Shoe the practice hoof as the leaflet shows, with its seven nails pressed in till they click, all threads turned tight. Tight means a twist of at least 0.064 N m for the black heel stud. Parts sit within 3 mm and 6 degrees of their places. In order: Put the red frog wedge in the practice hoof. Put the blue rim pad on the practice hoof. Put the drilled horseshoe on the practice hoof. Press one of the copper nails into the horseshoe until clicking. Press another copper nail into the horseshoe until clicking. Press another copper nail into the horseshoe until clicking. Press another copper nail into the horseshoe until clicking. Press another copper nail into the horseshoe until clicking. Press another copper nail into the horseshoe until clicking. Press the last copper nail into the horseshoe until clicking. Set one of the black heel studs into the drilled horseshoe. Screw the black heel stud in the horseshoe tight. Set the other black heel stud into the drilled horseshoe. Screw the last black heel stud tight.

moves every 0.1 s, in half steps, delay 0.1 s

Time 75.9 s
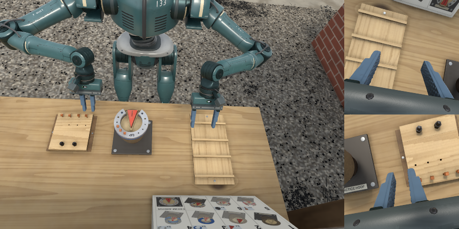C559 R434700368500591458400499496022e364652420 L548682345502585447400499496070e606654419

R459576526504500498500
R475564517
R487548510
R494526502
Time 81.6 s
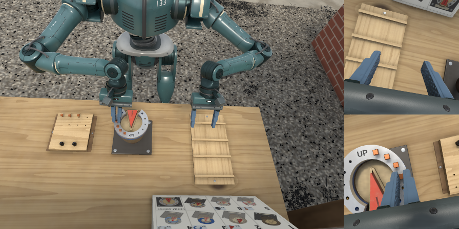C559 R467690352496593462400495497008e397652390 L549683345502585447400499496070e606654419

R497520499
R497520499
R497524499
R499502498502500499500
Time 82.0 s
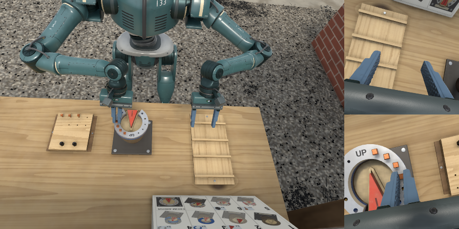C559 R467691352496592462400495497008e397653390 L549682346502585447400499496070e606654419

R499502498503500501500
hold
hold
hold
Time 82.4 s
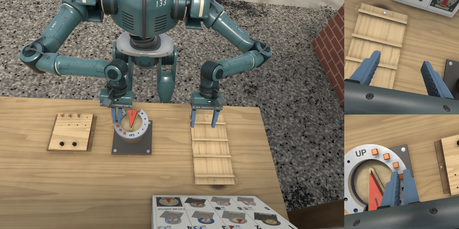C559 R467691352496593463400495497008e397653390 L549682345502585447400499496070e606654419

hold
R497500499500500500510
R498500501500500500507
hold
R500500500
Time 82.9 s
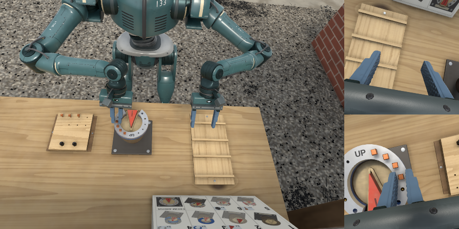C559 R467691352496593463400495497015e396653390 L548682345502585447400499496070e606654419

R500492500
R498474501
R491460504
R472462512
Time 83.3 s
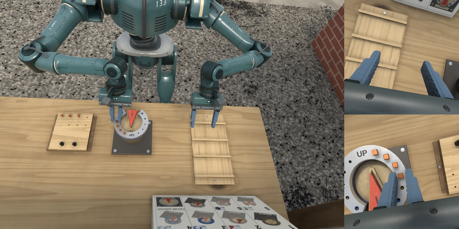C559 R466687352496593463400495497015e396651390 L549683345502585447400499496070e606654419

R449480522499500498507
R427504533
R414524539499500498500
R411536541499500498500
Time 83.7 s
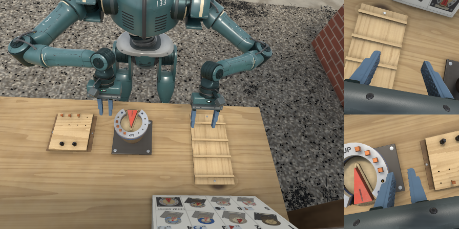C559 R452686358497592462400496497022e382651398 L548683345502585447400499496070e606654419

R412542538498500496500
R416548536
R418554537499500498500
R422562536499500498500
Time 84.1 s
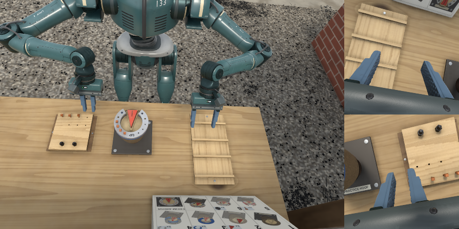C559 R435696366499592461400498497022e366652416 L548683345501585447400499496070e606654419

R428566531497500499500
R439568526497500499500
R452564521499500498500
R471552513
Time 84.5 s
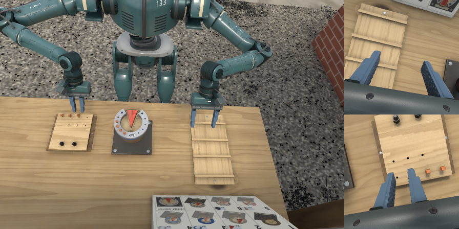C559 R422709371501592460400499497022e357650432 L548682345502585447400499496070e606654419

R485536506
R494518502
hold
hold
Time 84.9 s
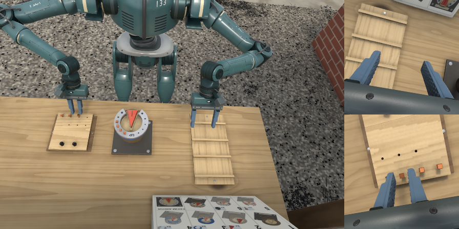C559 R420714372501592460400499497022e357650434 L549683345502585447400499496070e606654419

R500510500
R503518501
R501522502499498498500
R500518500
hold
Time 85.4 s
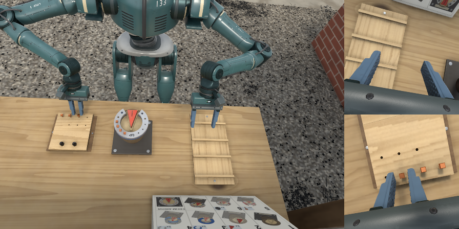C559 R420717372502591460400500496022e357651434 L548683345502585447400499496070e606654419

R500504500
hold
R500500500500500500478
hold
hold
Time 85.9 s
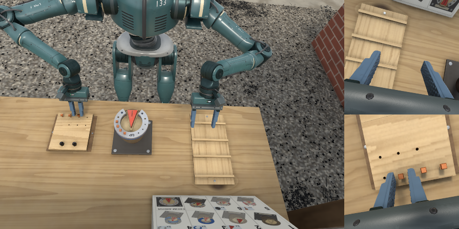C559 R420718372502591460400500496017e357651434 L548682345502585447400499496070e606654419

hold
hold
hold
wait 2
R500478500
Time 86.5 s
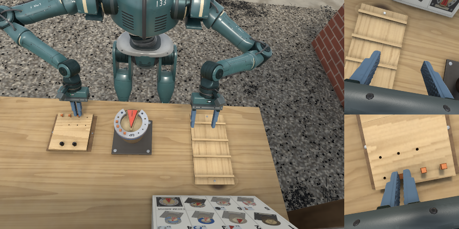C559 R420718372502591460400500496008e357651434 L548683345502585447400499496070e606654419

R502454499
R509432496500502500500
R520418491e504480479
R539412483502500499500
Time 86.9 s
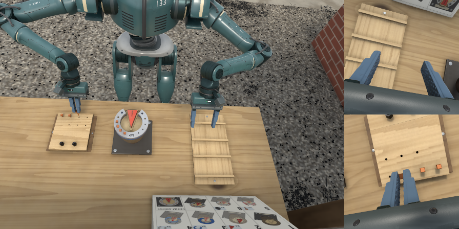C559 R422706372502591459400500497008e357648433 L548682345502585447400499496070e606654419

R555412476
R569422468502500499500
R577430462
R586442461501500497500
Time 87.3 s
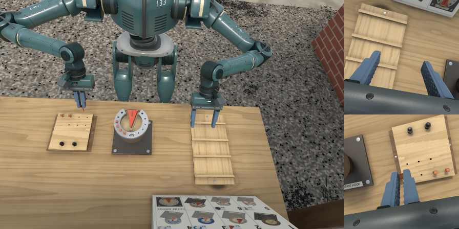C559 R435689365502592460400501497008e365649416 L548683345502585447400500496070e606654419

R591450459e576496404
R593458458502500499500e583492410
R597464456502502499500e588486416
R598472455e593488427
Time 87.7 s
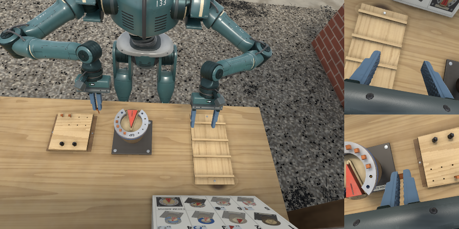C559 R454680357502592462400501497008e382648397 L548683345502585447400500496070e606654419

R598476454499500498500
R598484454501500497500
R598494454
R595506457
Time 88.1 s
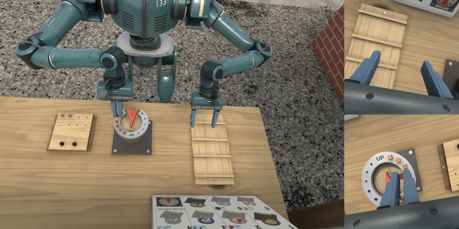C559 R475676348503593463400502498008e403645386 L548683345502585447400500496070e606654419

R584518462
R558528473499500498500
R531532482
R511522491
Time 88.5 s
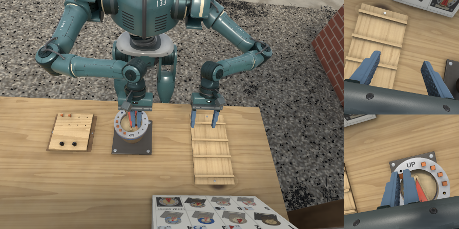C559 R488681342503593463400503498008e415646383 L549683345502585447400499496070e606654419

R503508497
hold
hold
R500502500
R500506500
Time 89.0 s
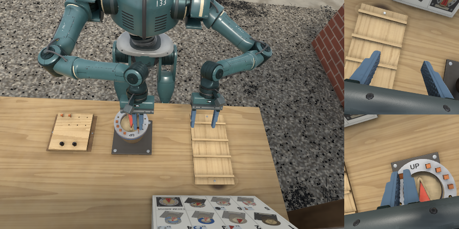C559 R488682341504593463400503498008e416647383 L548683345502585447400499496070e606654419

R500510500
R500512500
R497512499
R497512499
